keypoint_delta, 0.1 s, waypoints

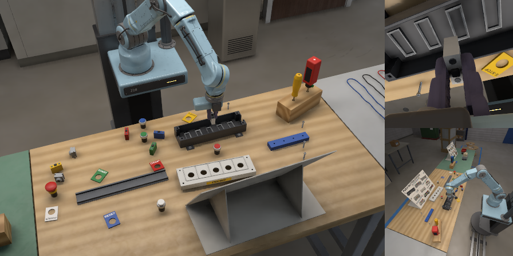R 64 1090 1164, 0 100 0, -98 0 -20, 13. Base. Camera 1170, -1 70 71, 100 2 0

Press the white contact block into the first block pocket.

R560510510488500500512500500
